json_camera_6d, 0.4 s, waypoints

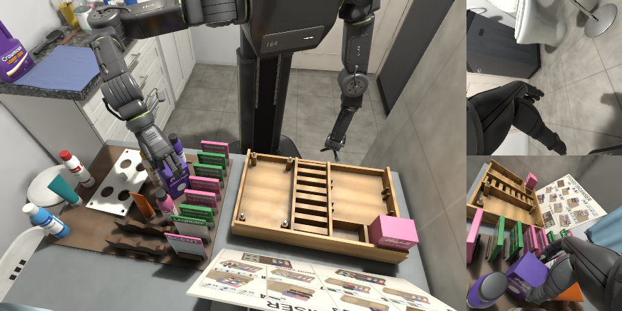R -164 21 657, 4 63 78, 64 58 -50, 67, tips 12 -1 104, 20 79 105, 5 79 105, -8 34 55, -18 33 50. L 504 -44 1340, -22 22 95, -88 37 -29, 81, tips 13 10 103, 18 -89 104, 3 -90 105, -11 -90 102, -24 -88 86. Base. Camera 1428, -4 -63 -78
{"right": {"position": [-0.164, 0.021, 0.657], "rotation": [0.769, -0.518, 0.375, 0.638, 0.582, -0.504], "gripper": 0.067, "thumb": [0.012, -0.001, 0.104], "index": [0.020, 0.079, 0.105], "middle": [0.005, 0.079, 0.105], "ring": [-0.008, 0.034, 0.055], "little": [-0.018, 0.033, 0.050]}, "left": {"position": [0.504, -0.044, 1.340], "rotation": [0.415, 0.902, -0.117, -0.883, 0.369, -0.290], "gripper": 0.081, "thumb": [0.013, 0.010, 0.103], "index": [0.018, -0.089, 0.104], "middle": [0.003, -0.090, 0.105], "ring": [-0.011, -0.090, 0.102], "little": [-0.024, -0.088, 0.086]}, "base": [0.000, 0.000, 0.000]}

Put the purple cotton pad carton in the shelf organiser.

{"right": {"position": [-0.161, 0.036, 0.678], "rotation": [0.769, -0.518, 0.374, 0.638, 0.582, -0.504], "gripper": 0.068, "thumb": [0.012, -0.001, 0.104], "index": [0.020, 0.079, 0.105], "middle": [0.005, 0.079, 0.105], "ring": [-0.008, 0.033, 0.055], "little": [-0.018, 0.033, 0.050]}, "left": {"position": [0.504, -0.044, 1.340], "rotation": [0.414, 0.902, -0.118, -0.883, 0.367, -0.291], "gripper": 0.081, "thumb": [0.013, 0.010, 0.103], "index": [0.018, -0.089, 0.104], "middle": [0.003, -0.090, 0.105], "ring": [-0.011, -0.090, 0.102], "little": [-0.024, -0.088, 0.086]}, "base": [0.000, 0.000, 0.000]}
